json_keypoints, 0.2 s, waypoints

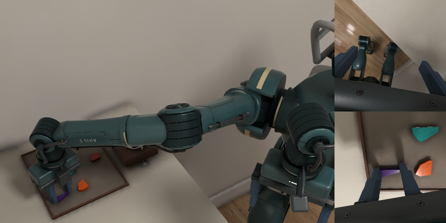R 420 -591 22, 0 -1 -100, -94 34 0, 32. L 412 -59 275, 0 0 -100, 0 -100 0, 110. Base. Camera 956 -29 984, -66 -32 -68, -45 89 0
{"right": {"points": [419.6, -590.3, 142.2, 444.4, -599.8, 22.4, 395.3, -582.2, 22.1]}, "left": {"points": [412.3, -58.8, 395.3, 412.3, -123.8, 275.3, 412.3, 6.2, 275.3]}, "base": [0.0, 0.0, 0.000]}

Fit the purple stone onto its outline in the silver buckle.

{"right": {"points": [418.5, -590.3, 150.2, 441.5, -599.1, 30.3, 395.9, -582.9, 30.1]}, "base": [-0.2, 0.1, 0.000]}
